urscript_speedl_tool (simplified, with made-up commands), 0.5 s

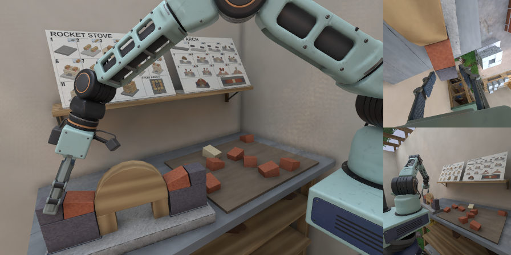R -341 274 423, -43 89 -16, 36 1 -93, 71. Base. Camera 1222, -1 27 96, 100 5 0

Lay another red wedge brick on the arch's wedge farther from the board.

speedl(in_tool([0.063, -0.042, -0.171, -0.04, 0.05, -0.01]), a=5)
rq_move(118)
set_base([0.000, 0.000, 0.000])
